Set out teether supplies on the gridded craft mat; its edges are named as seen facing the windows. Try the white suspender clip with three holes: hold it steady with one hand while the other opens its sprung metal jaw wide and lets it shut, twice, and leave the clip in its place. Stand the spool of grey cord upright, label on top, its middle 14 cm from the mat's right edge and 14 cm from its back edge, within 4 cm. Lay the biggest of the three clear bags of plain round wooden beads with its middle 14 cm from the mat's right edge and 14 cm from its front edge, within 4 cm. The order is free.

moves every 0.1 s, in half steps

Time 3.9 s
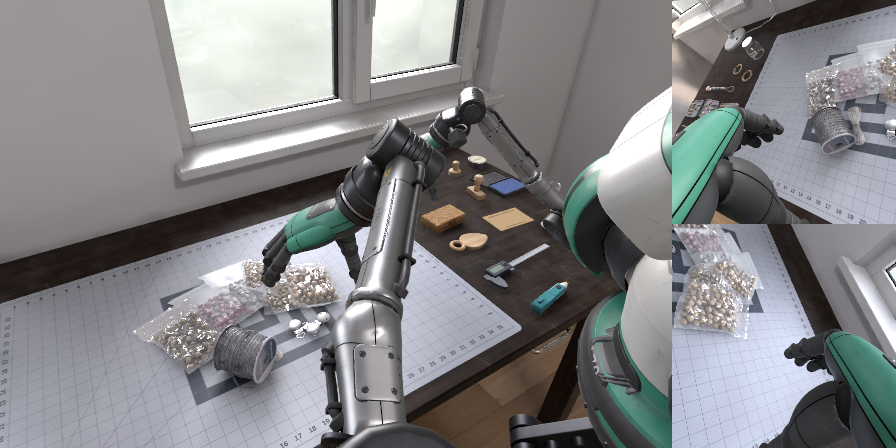C534 R536616453499600500403499524096t515488623i521606624m504606625r487607622l472604602e621625435 L494596362500600501597500475096t515512623i521394624m504394625r487393622l472396602e507563272

hold
R500494500 L502492501e499504502
R502478499e499484498 L502478499e500514508
R502460499e501466496 L502460499499500502500e503510511
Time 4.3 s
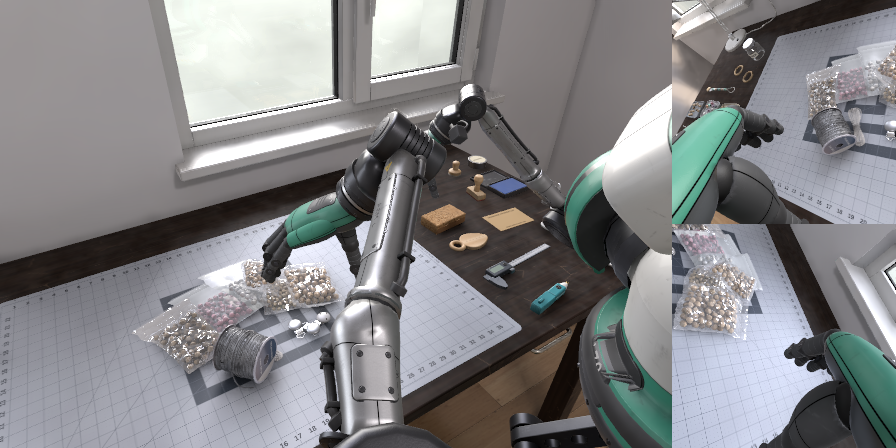C534 R536614453499600500403499524096t515488623i521606624m504606625r487607622l472604602e621623435 L494593362500600501597500475096t515512623i521394624m504394625r487393622l472396602e507564272

R502446499501500502500e503452497 L502448499e509500511
R502440499e502444501 L504440499e510492514
R502442501e501446502 L502444499500500500500e513488512
R500452500e502450501 L500454500e512484508
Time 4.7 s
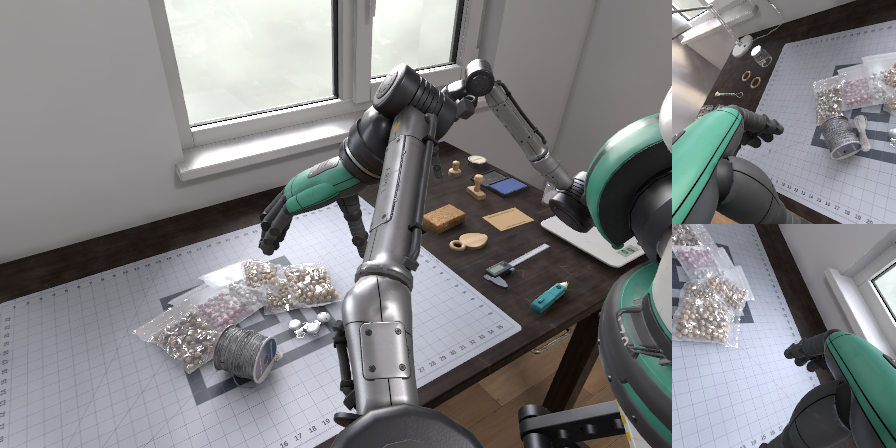C534 R537603453498600500403498524096t515488623i521606624m504606625r487607622l472604602e621613435 L495582362499600501597501475096t515512623i521394624m504394625r487393622l472396602e509563275

R498460499e502454499 L499460502e512484508
R498462499e503456497 L500462500e512486508
R500460500e502454499 L498460499e514488510
R500464500e503456497 L498466501e515494513
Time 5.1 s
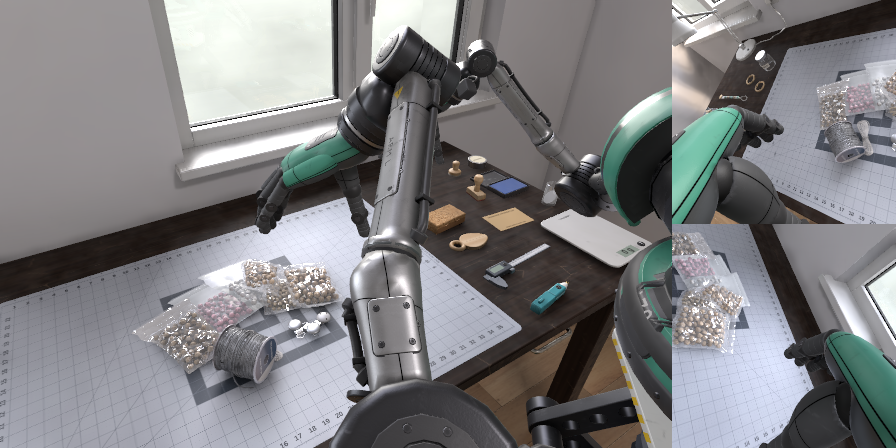C534 R536594453498600500403498524096t515488623i521606624m504606625r487607622l472604602e621603435 L494573362499600501597501475096t515512623i521394624m504394625r487393622l472396602e511560277

R500476500499500498500e506462494 L498478501e515504513
R498492499 L498492501501500498500e511516512
L500502500
hold
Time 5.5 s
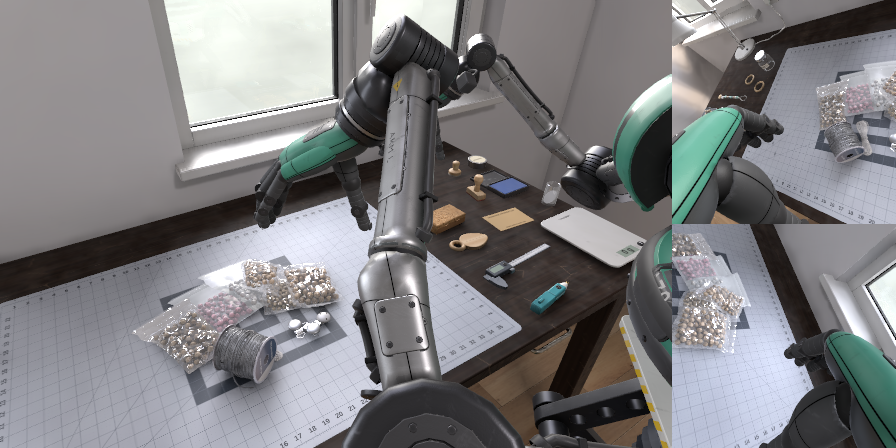C534 R536592453499600499403500524096t515488623i521606624m504606625r487607622l472604602e622598434 L494572362501600501597500475096t515512623i521394624m504394625r487393622l472396602e513562279

hold
hold
hold
Rm500497500
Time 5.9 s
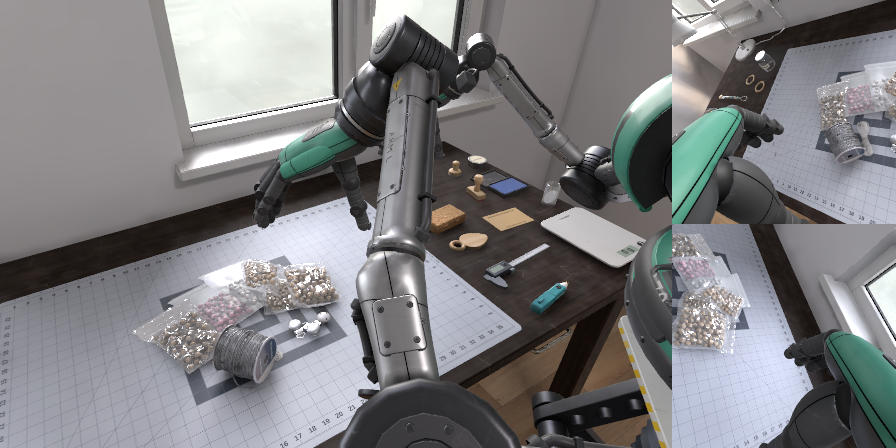C534 R536592453499600499403499524096t515488623i521606624m504606625r487607622l472604602e622599434 L494572362500600501597500475096t515512623i521394624m504394625r487393622l472396602e513562279

Ri498500500m500480498r500487501l500497502
Ri496500500m501453483r500460494l502476507
Ri495500500m502443459r502439468l506444494
Ri496500500m502459454r503448451l507438465
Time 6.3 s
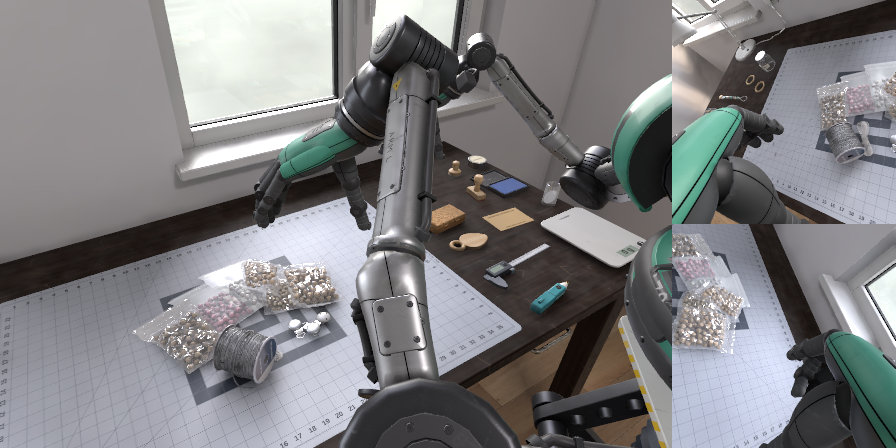C534 R536592453499600499403499524075t515488623i517605624m505551598r488554605l475563606e622599434 L494572362500600501597500475096t515512623i521394624m504394625r487393622l472396602e513562279

Rm501483466r502474452l505460454
Rr501494473l502489463
Rm500500495l500500487
Rt500501500i500495501r500500497l500501494
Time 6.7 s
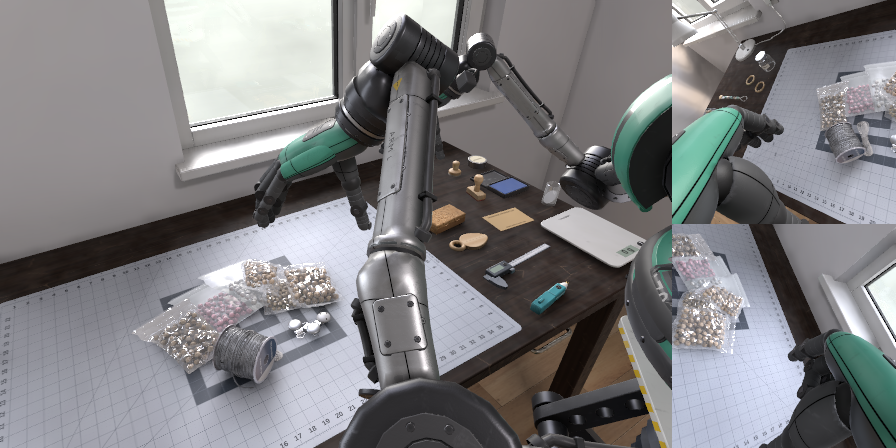C534 R536592453499600500403499524072t515488623i515605624m506544575r490540567l479538562e622599434 L494572362500600501597500475096t515512623i521394624m504394625r487393622l472396602e513562279

R495506494t500506501i500489501
R486516485500498500500t500512501i500484501
R471534472500496500500t500515501i500486500
R457550457500496500500t500513500i500487500
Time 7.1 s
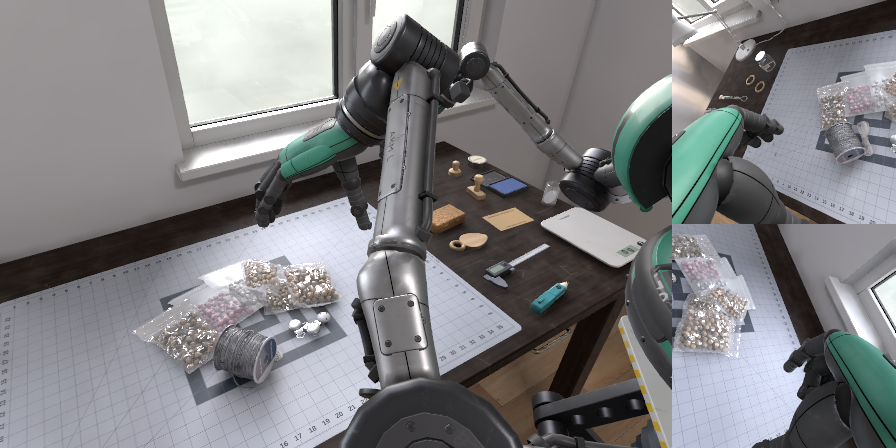C534 R533595450499600499403500523053t515499624i515589625m506544574r490540566l478539560e622599434 L494572362500600501597500475096t515512623i521394624m504394625r487393622l472396602e513562279

R447562446502494501500t500513500i500487500
R443568441502494501500t500514500i500493500
R440572438500494500500t500513500i500495500
R439572439499494502500t500501500i500499500
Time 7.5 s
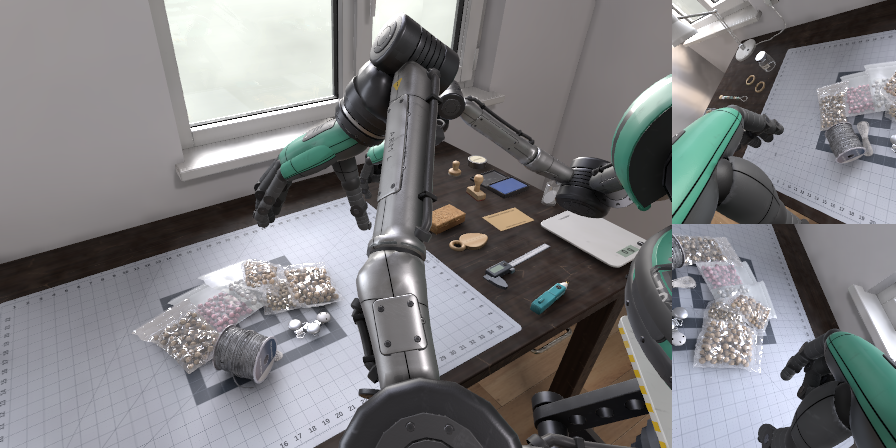C534 R520611438500600500402500519030t515516624i515578625m506544574r490540566l478539559e619602432 L494572362500600501597500475096t515512623i521394624m504394625r487393622l472396602e513562279

R439572439499494502500t500502500i500493500m500500499r500500499
R440572438499494502500i500497500m500499500r501500500
R440574438500494500500t500504500
R440574438502494501500t500504500i500497500
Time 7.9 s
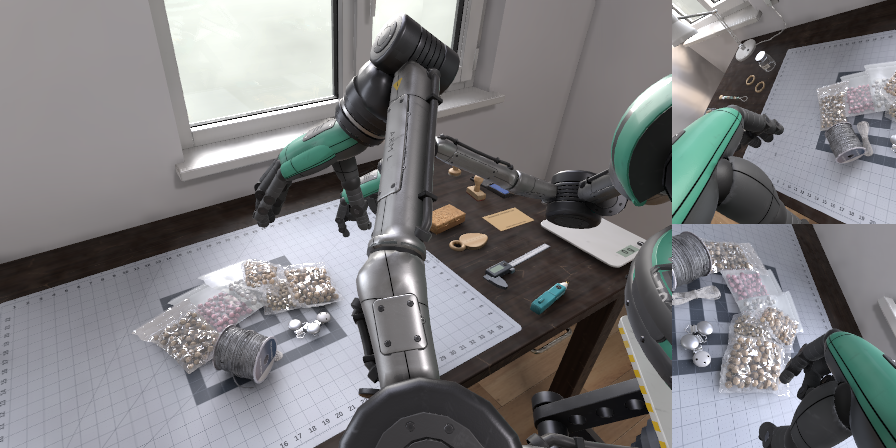C534 R508626425501600500401501515027t515517624i516574625m506543574r491540566l478539559e612607428 L494572362500600501597500475096t515512623i521394624m504394625r487393622l472396602e513562279

R437572439501494502500t500501500i500501500
R437572439499492502500t500501500r499500500
R441572440499494502500m500501500
R446572444502494501500
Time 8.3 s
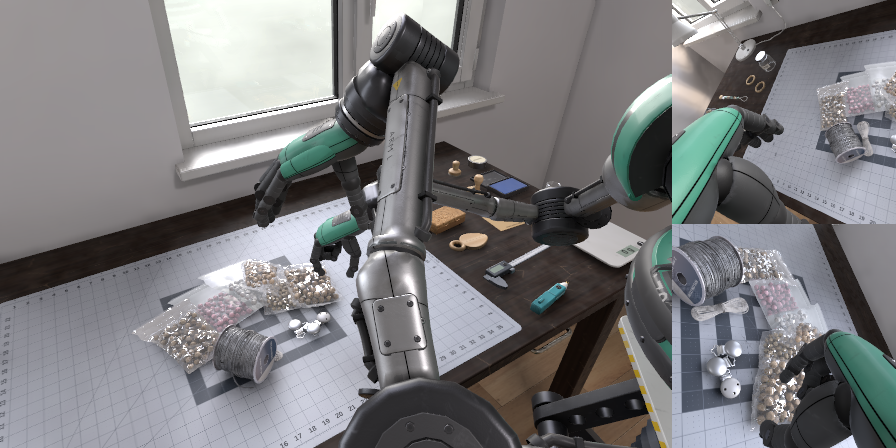C534 R497639415501600500401501511026t515518624i516575625m506543574r490540566l478539559e603612421 L494572362500600501597500475096t515512623i521394624m504394625r487393622l472396602e513562279

R457570455
R471566470499496502500
R484552485499498502500
R495536494
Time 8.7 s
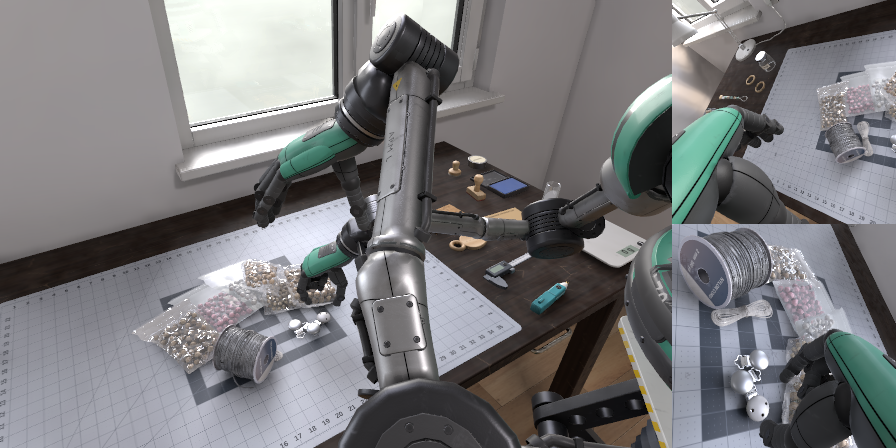C534 R490652408501600500400500508026t515519624i516575625m506544574r490540566l478539559e598615415 L494572362500600501597500475096t515512623i521394624m504394625r487393622l472396602e513562279

R500518500
hold
R500500500
hold
hold
